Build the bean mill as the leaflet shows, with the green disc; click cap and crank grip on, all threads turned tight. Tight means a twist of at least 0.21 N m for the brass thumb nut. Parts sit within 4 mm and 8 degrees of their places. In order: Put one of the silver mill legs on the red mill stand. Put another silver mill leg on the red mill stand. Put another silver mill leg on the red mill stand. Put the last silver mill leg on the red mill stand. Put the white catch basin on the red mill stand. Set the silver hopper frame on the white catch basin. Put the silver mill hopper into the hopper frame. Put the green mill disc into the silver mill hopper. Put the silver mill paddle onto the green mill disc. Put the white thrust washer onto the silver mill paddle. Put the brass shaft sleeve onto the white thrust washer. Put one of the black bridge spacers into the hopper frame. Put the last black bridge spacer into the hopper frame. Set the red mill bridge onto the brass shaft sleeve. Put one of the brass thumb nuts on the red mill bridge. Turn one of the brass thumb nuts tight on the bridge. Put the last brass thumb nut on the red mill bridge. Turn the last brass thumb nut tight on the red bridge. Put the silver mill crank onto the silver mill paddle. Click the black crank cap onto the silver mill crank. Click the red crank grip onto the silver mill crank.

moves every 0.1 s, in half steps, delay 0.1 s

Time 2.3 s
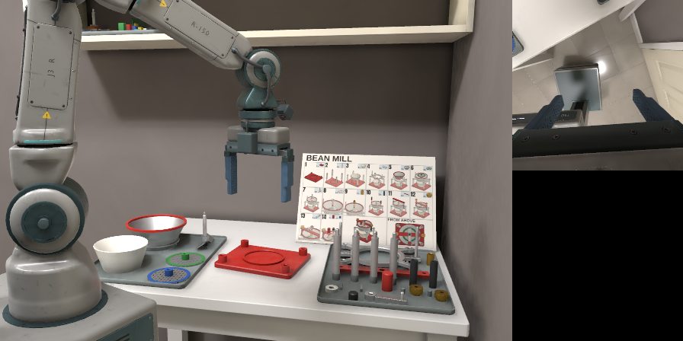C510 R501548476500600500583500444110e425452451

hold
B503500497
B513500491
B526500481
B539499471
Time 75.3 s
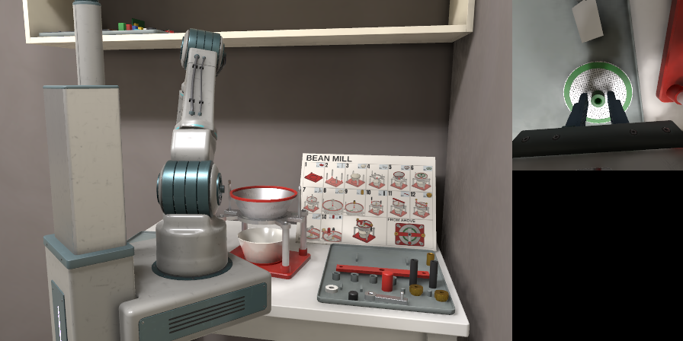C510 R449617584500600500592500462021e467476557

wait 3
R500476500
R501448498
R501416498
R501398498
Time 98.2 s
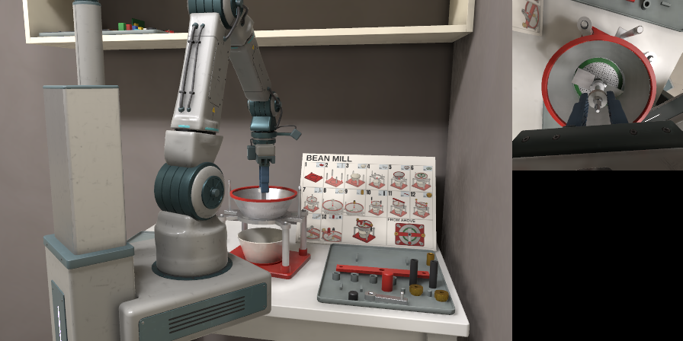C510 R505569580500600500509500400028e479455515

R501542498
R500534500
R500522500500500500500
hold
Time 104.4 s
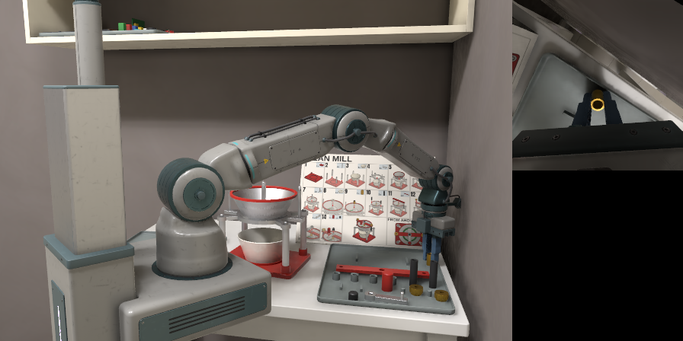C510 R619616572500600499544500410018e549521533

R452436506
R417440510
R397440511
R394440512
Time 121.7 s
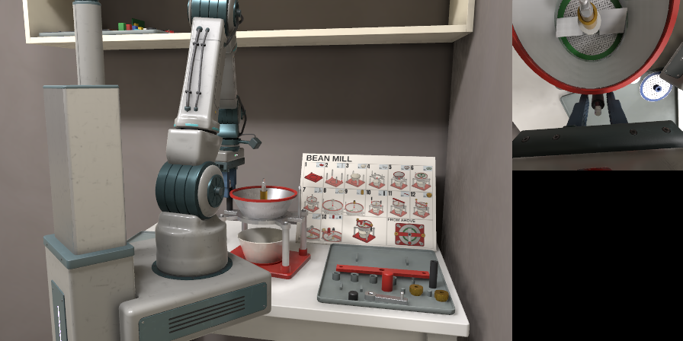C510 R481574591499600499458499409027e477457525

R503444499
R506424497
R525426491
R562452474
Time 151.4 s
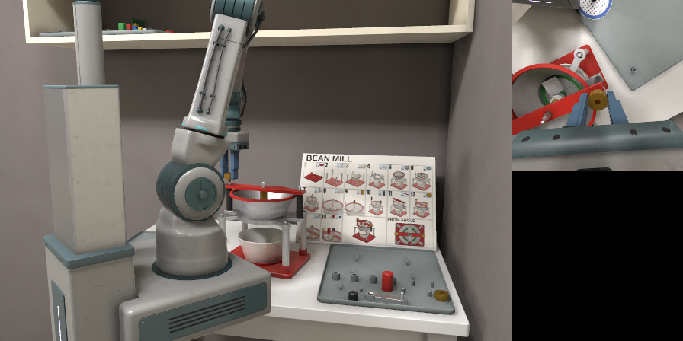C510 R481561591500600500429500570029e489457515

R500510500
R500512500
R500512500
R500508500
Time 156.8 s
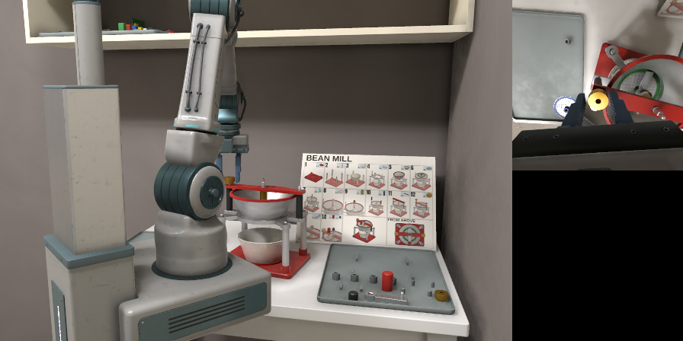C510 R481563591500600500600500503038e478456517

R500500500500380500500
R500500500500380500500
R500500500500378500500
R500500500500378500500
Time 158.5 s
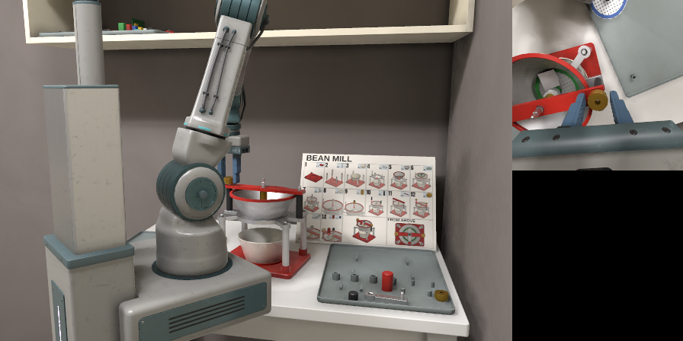C510 R481563591500600500417500556038e492458517

R500500500500500500500
hold
R500500500500524500500
R500500500500570500500
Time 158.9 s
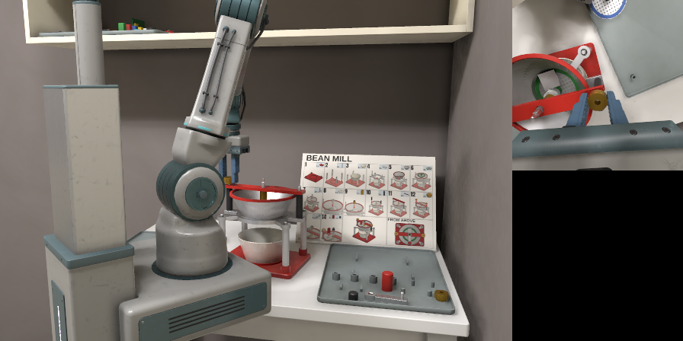C510 R481563591500600500417500556029e492458517

R501500498500606500500
R501500498500618500500
R501500498500620500500
R500500500501622498500
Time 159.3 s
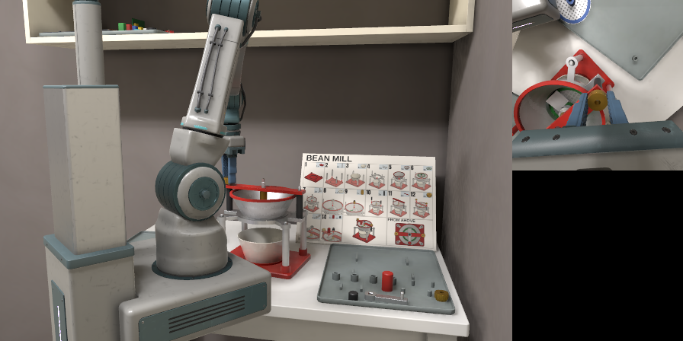C510 R481564591500600500463500593028e487457517

R500500500501622498500
R502500501501620498500
R503500499500620500500
R501500498500622500500
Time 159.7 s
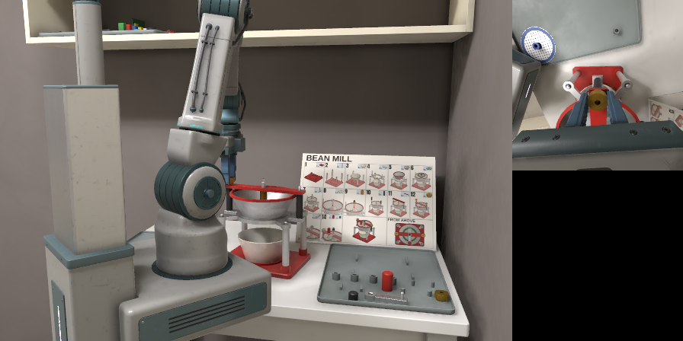C510 R481564591500600500544500590028e482456517

R501500498501622498500
R500500500501620498500
R500500500501620498500
R501500498501622498500
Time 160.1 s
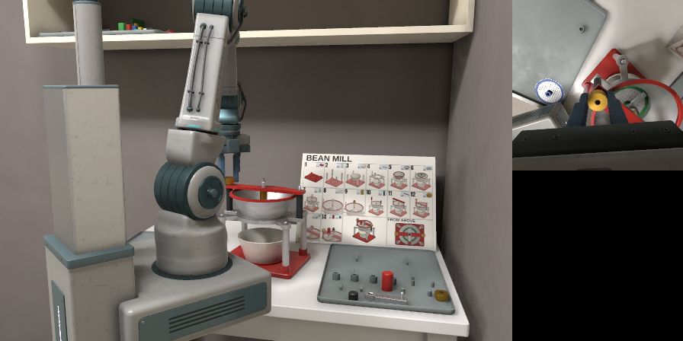C510 R481564591500600500596500527028e479456518

R501500498501622498500
R501500498500620500500
R500500500500620500500
R498498499500622500500
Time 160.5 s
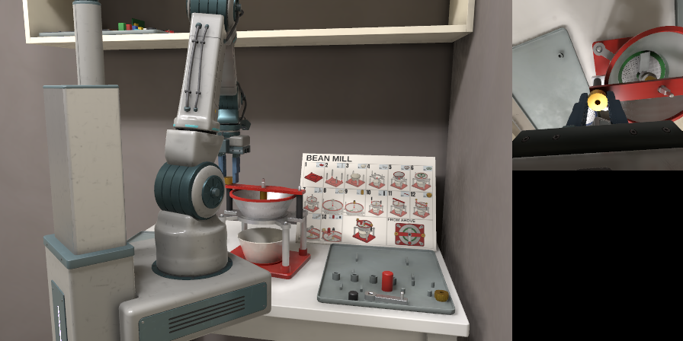C510 R481564591500600500585500447028e477455518

R498498499500622500500
R501498498500622500500
R500498500500620500500
R500498500500620500500
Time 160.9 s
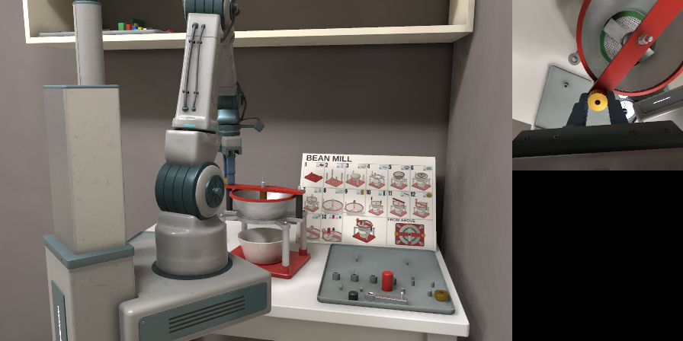C510 R481564591500600500517500402028e475455518

R500498500500620500500
R498498499500622500500
R498498499500622500500
R500498500500620500500
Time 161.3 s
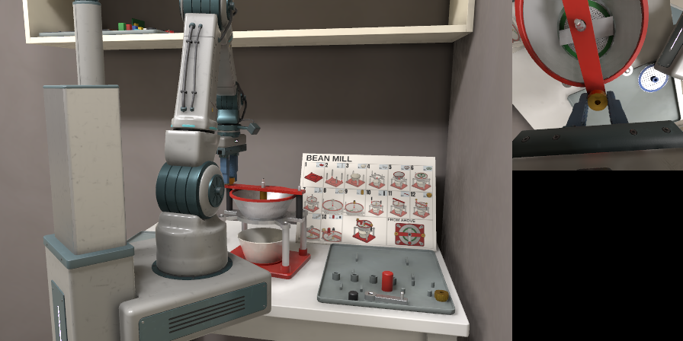C510 R481564591500600500439500421028e473455518

R500498500500594500510
R500498500500550500500
hold
hold
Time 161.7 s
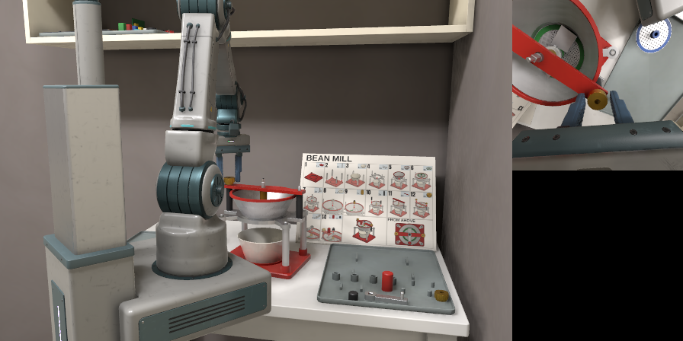C510 R481564591500600500404500472038e472455518

R500502500500474500500
R500500500500430500500
R501500498500396500500
R501500498500382500500
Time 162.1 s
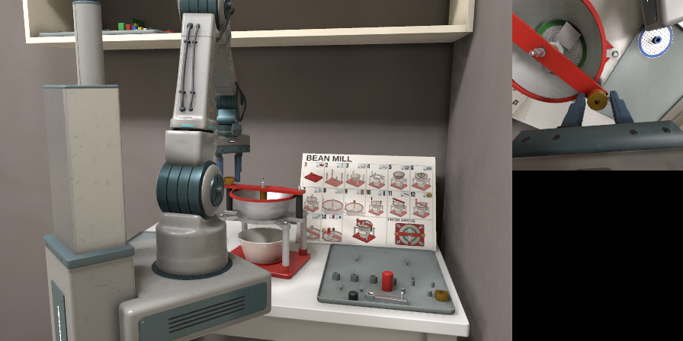C510 R481564591500600500407500462038e472455518

R501500498500380500500
R500500500500378500500
R500500500500378500500
R500500500500380500500
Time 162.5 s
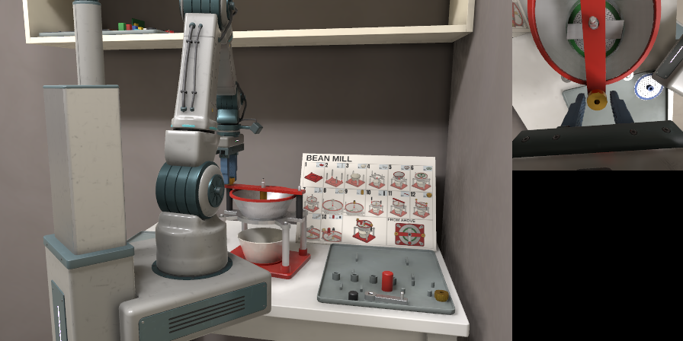C510 R481564591500600500473500404038e474455518

R500500500500380500500
R500500500500380500500
R500500500500378500500
R500500500500378500500
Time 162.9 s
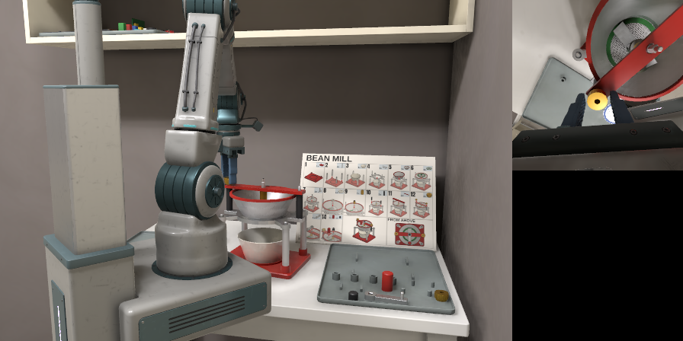C510 R481564591500600500553500415038e475455518

R500500500498380499500e516502500
R500500500498380499500
R501500498500380500500
R500500500500378500500
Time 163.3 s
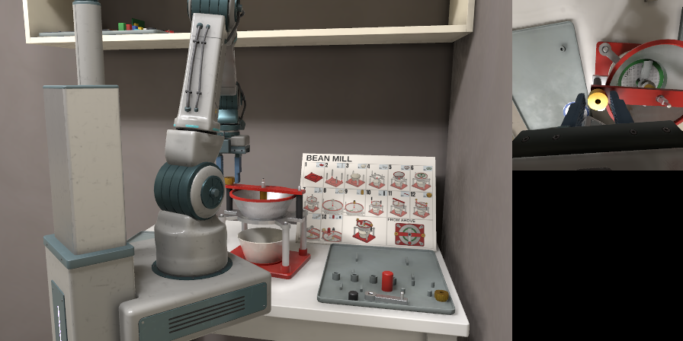C510 R481564591501600500598499482038e478456518

R500500500500380500500
R500500500500380500500
R501500498500380500500
R501500498500378500500
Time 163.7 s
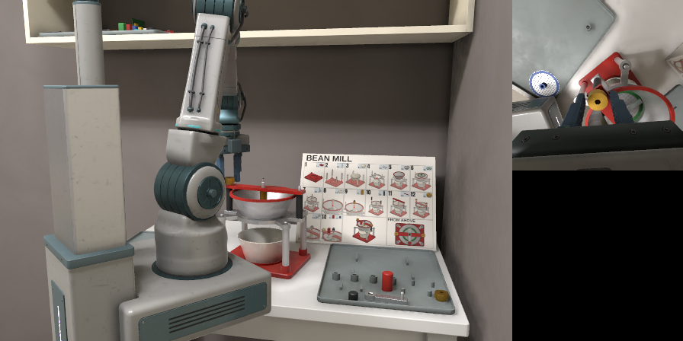C510 R481564591500600500579500561038e480456517

R500500500498378499500
R500500500498380499500
R500500500500380500500e528506499
R500500500500380500500
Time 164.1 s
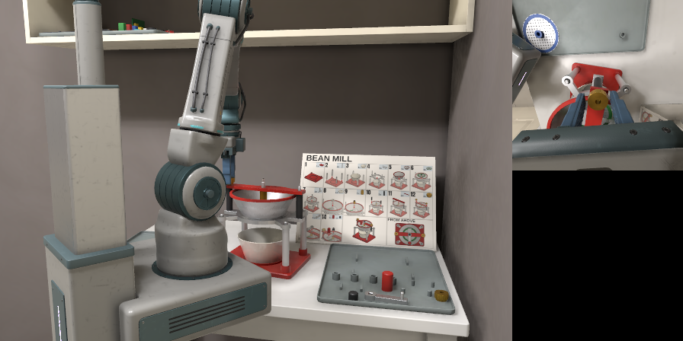C510 R481564591501600500508500600038e483456517

R502500501500380500500
R500500500500380500500
R500500500499404502500
R501500498499448502500
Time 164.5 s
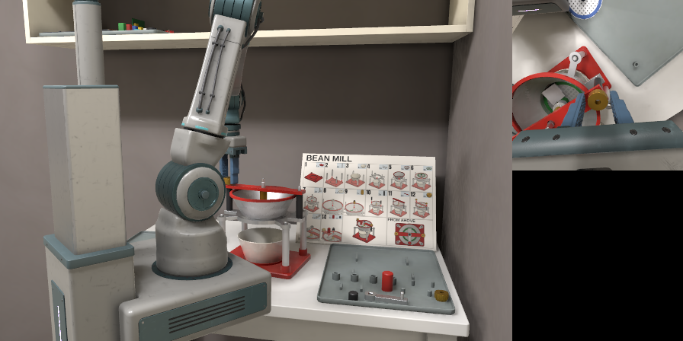C510 R481564591501600500432500573038e489458517

R498500499500484500500
hold
hold
R502500501500502500481
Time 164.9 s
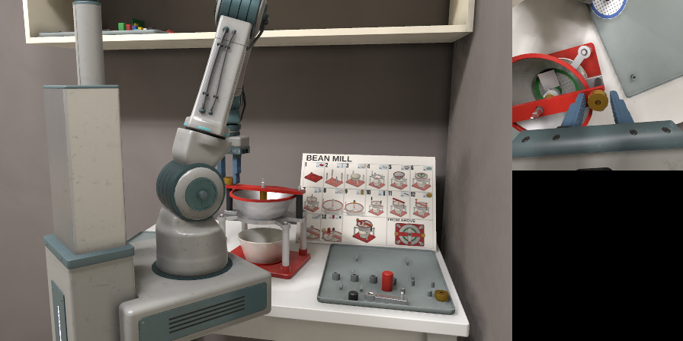C510 R481564591500600500417500556038e491458517

hold
R500500500500500500500
hold
R501500498500508500500
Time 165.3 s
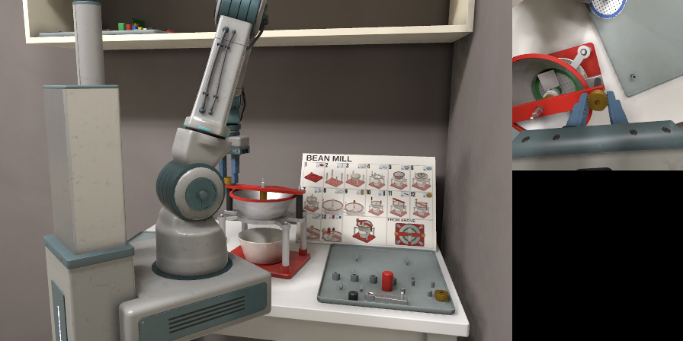C510 R481564591500600500417500556028e491458517

R501500498500546500500
R500500500500590500500
R500500500500614500500
R500500500500620500500
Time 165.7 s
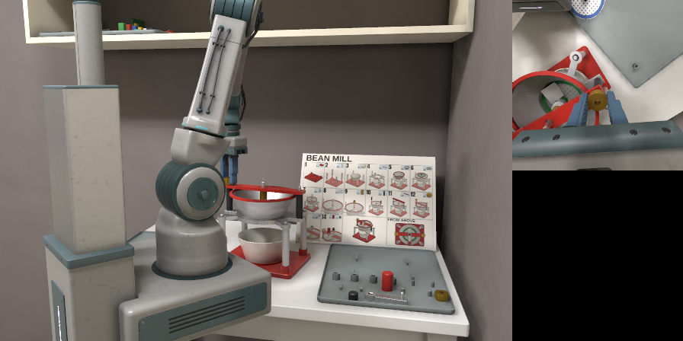C510 R481564591500600500437500578028e489457517

R501500498500620500500
R501500498500622500500
R501500498500622500500
R500500500500622500500
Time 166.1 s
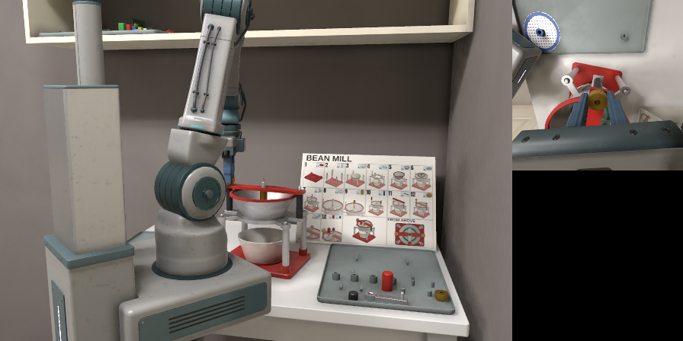C510 R481564591500600500525500597028e484456517

R500500500501620498500
R501500498501620498500
R501498498501620498500
R501498498501622498500
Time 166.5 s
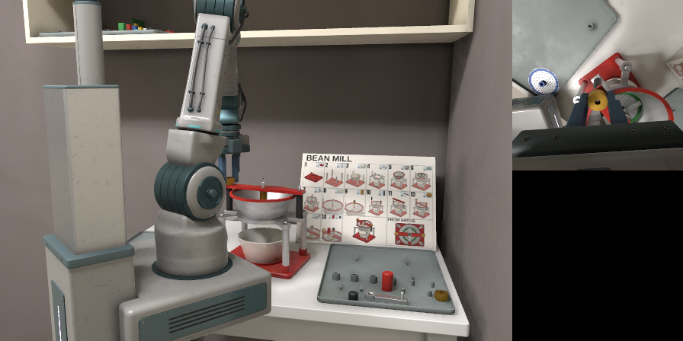C510 R481564591500600500589500547028e480456518

R500500500501622498500
R500500500501622498500
R501500498501620498500
R501498498501620498500
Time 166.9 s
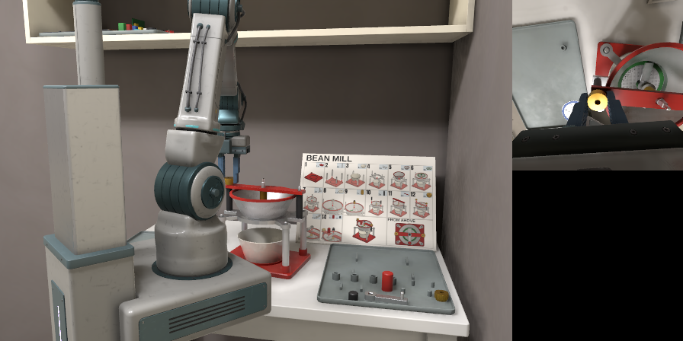C510 R481564591500600500594500465028e478456518

R501498498500620500500
R500498500500622500500
R500498500500622500500
R500498500500622500500
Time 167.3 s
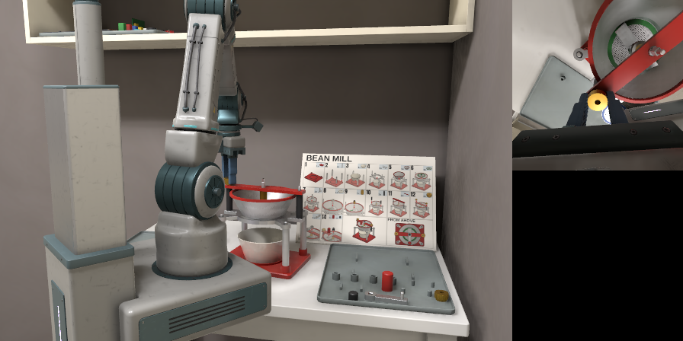C510 R481564591500600500537500407028e476455518

R500498500500620500500
R500498500500620500500
R498498499500622500500
R498498499500622500500
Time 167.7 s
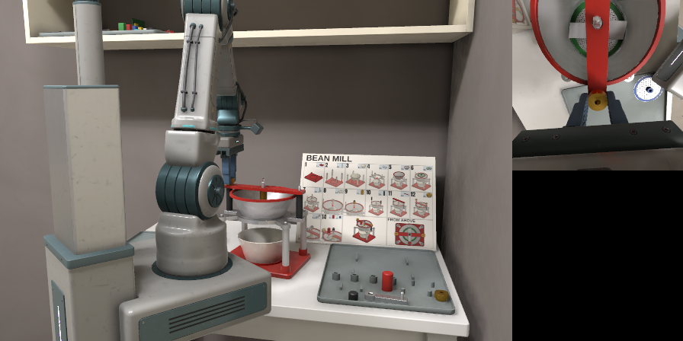C510 R481564591500600500457500410028e474455518

R500498500500620500500
R500498500500610500510
R500498500500572500500
R500498500500532500500
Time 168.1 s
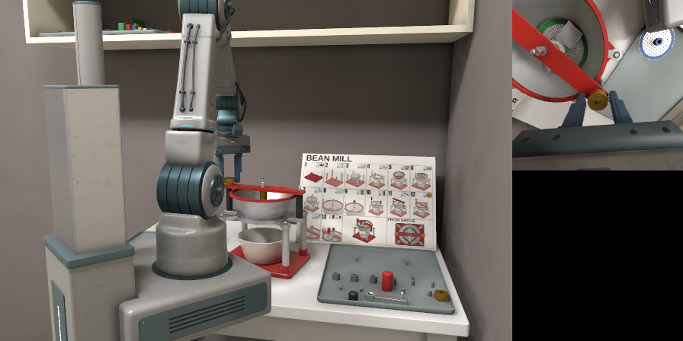C510 R481564591500600500406500467038e472455518

hold
R500502500500492500500
R501502498500454500500
R501500498500412500500
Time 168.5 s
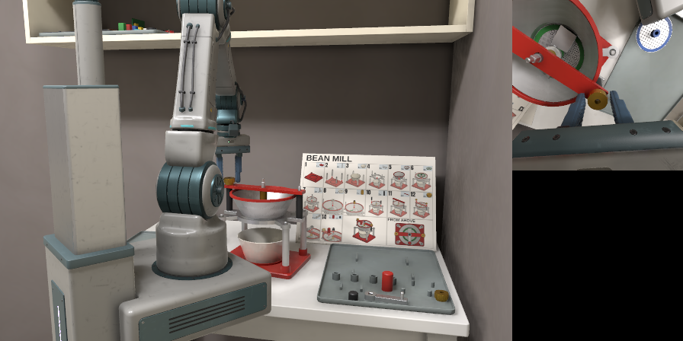C510 R481564591500600500405500469038e472455518

R501500498500388500500
R500500500500382500500
R500500500500380500500
R500500500500380500500
